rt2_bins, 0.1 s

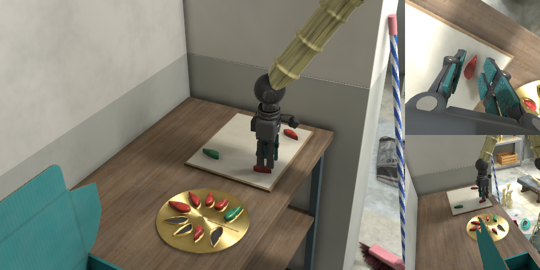R 551 -435 65, 1 0 -100, 33 95 0, 33. Camera 640 731 896, 7 -84 -54, -100 -5 -6

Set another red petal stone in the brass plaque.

0 128 128 125 128 128 128 170
